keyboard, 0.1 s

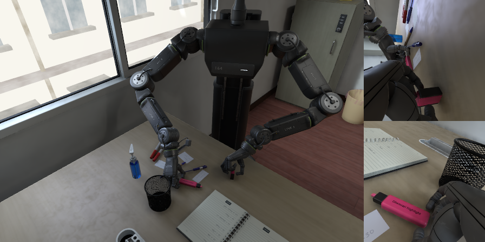R -30 775 634, 40 90 -15, -35 0 -94, 21, tips 14 16 90, 14 63 91, 5 37 62, -8 34 56, -18 33 50. L 177 755 650, -12 79 -60, 98 0 -19, 17, tips 14 -19 91, 14 -60 91, 5 -37 62, -8 -34 56, -18 -33 50. Camera 774, -2 59 81, 100 4 0

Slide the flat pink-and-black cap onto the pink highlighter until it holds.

R> x1 thumb 0 1 0 index 0 -1 0 L> x1 thumb 0 -2 0 index 0 1 0
